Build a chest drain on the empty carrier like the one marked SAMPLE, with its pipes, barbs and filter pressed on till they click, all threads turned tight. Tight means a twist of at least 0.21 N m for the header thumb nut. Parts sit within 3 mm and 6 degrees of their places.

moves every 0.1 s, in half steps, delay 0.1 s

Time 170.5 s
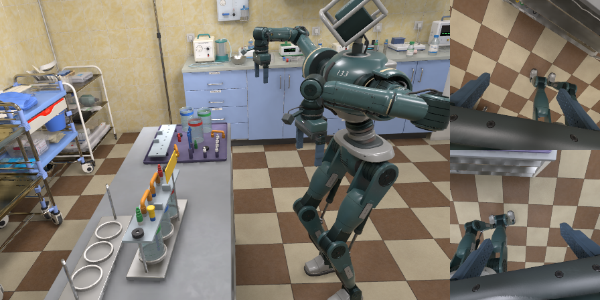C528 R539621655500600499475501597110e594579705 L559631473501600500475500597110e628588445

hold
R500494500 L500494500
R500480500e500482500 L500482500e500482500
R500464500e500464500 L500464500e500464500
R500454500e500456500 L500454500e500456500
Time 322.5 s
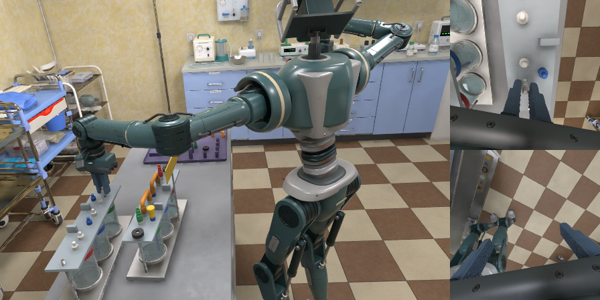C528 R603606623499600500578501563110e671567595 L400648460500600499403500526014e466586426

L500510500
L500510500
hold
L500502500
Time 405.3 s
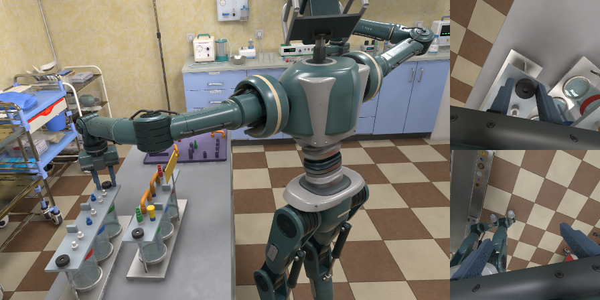C528 R614606605499600500583501555110e679568571 L398651472501600499595500530037e455584426

L500500500500584500500
L500500502500600500500
L500502500500598500500
L500502500502600500500
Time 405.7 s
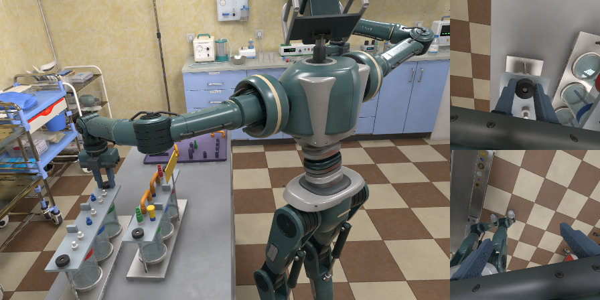C528 R614606605499600500583501555110e679568571 L398651472501600499598499481029e455585426

L500502500502600500493
L500502500500600500504
L500502500500600500500
L500502500502600500500
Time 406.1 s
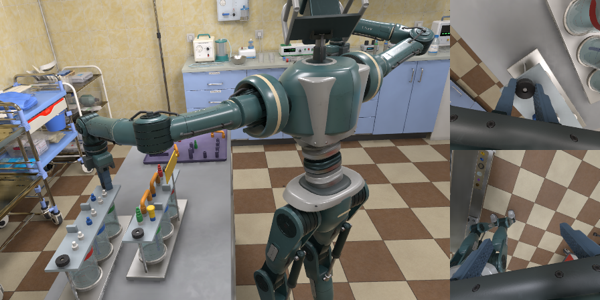C528 R614606605499600500583501555110e679568571 L398651472501600499559498419029e455585426

L500502500502600500500
L500502498502600500500
L500502498502600500500
L500502500502598500500
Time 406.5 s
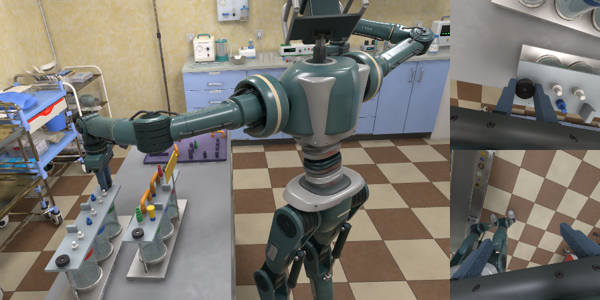C528 R614606605499600500583501555110e679568571 L398651472501600498478499403029e455584426

L500502500502600500500
L500502498502600500500
L500502498502600500500e502504494
L500502498502600498500
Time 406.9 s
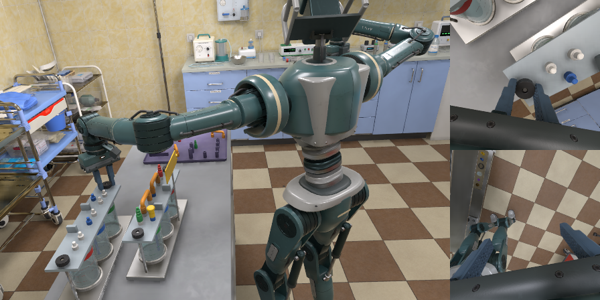C528 R614606605499600500583501555110e679568571 L398651472500600498417499444029e455585426

L500502498502600498500
L500502498502600498500
L500502498500594500500
L500502500500558500500
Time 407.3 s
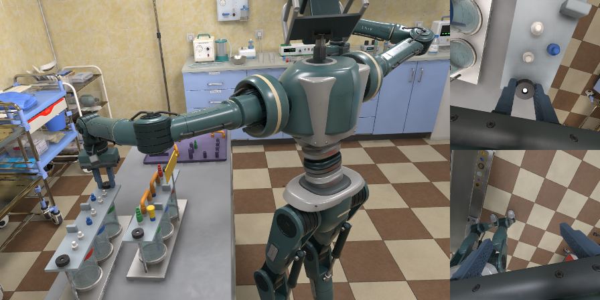C528 R614606605499600500583501555110e679568571 L398651472501600499400501507029e455585426

L500502500500522500500
hold
hold
L500502502500536500500
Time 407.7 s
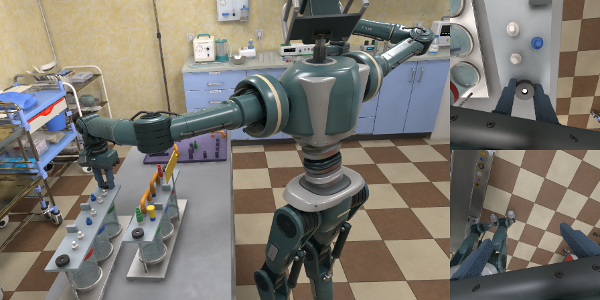C528 R614606605499600500583501555110e679568571 L398651472500600499405501531028e455585426

L500502502500564498500
L502500500500548498500
L500500500502520500500
hold
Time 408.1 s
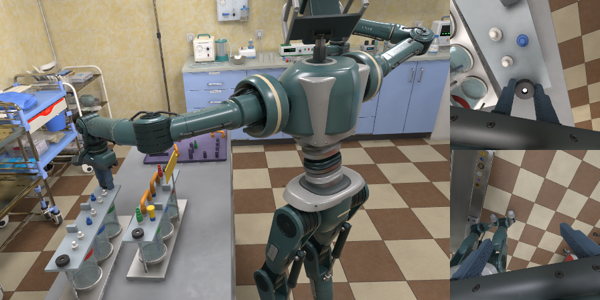C528 R614606605499600500583501555110e679568571 L398651472501600498417502556029e455585426

L500500500500502500500
L500500500500502500511
hold
L500500500500500500500
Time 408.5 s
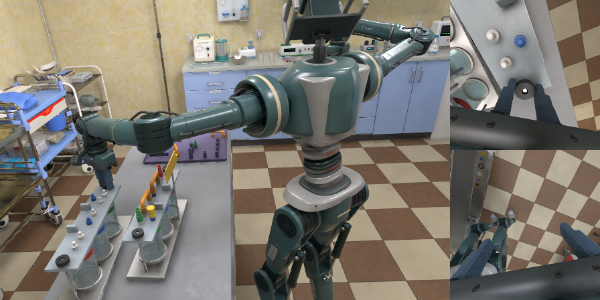C528 R614606605499600500583501555110e679568571 L398651472501600499419501559035e455585426

hold
L500496500
L500474498
L498452490500498500500
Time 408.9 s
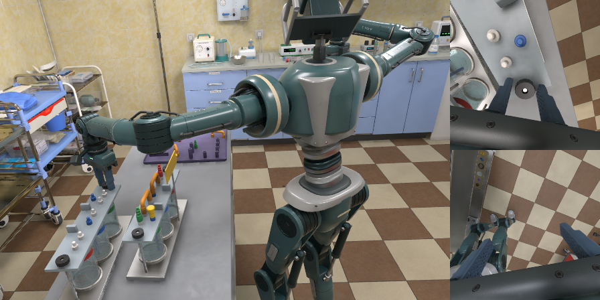C528 R614606605499600500583501555110e679568571 L398650472501600499419502559040e455585426

L490444462500488500500
L480448434500476500500e516492480
L477462420500468500500e516496480
L481478420500466500500e518492480
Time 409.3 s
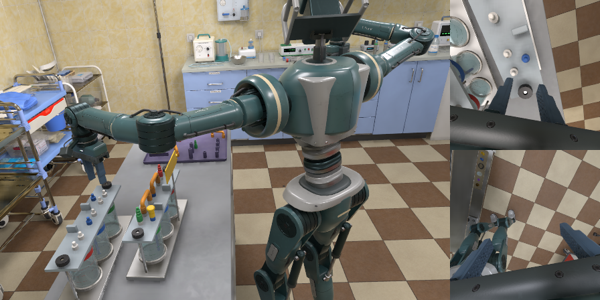C528 R614606605499600500583501555110e679568571 L395639462501600499412501548040e457583423

L484488426500466500500
L486492432500464500500
L490494436500464500500
L492496436500464500500
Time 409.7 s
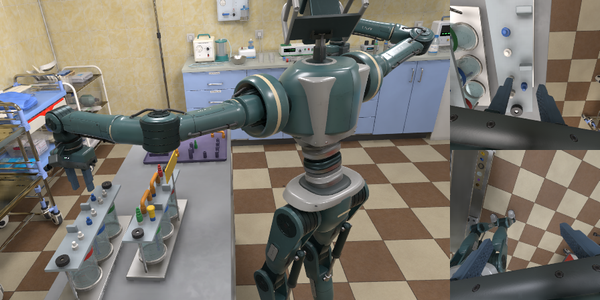C528 R614606605499600500583501555110e679568571 L391636446501600500403501523040e461581419

L494496438500464500500
L496496440498464500500
L496498440498464500500
L498500440500464500500
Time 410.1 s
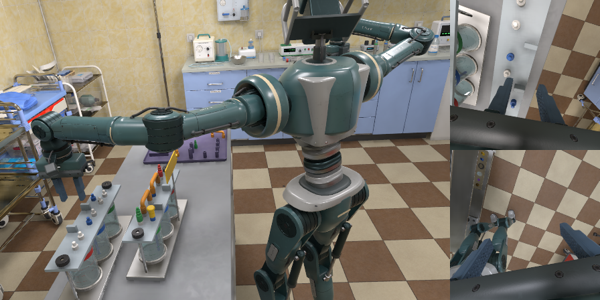C528 R614606605499600500583501555110e679568571 L390635432501600500400501495040e463579417

L500498440500466500500
L502498438500466500500
L506500438500464500500
L508500438500464500500
